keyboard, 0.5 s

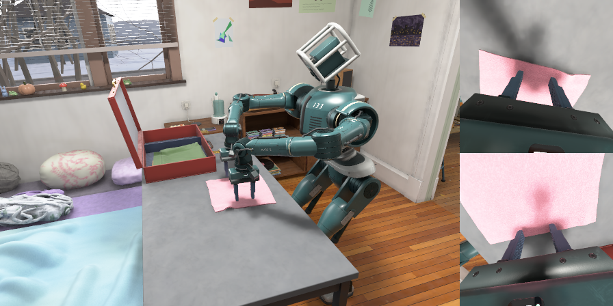R -13 626 1198, 0 100 1, -98 0 -20, 52. L 29 625 991, 0 100 0, -98 0 -19, 53. Base. Camera 666, -2 40 92, 100 5 0

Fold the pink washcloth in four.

R> f21 L> f21 w1
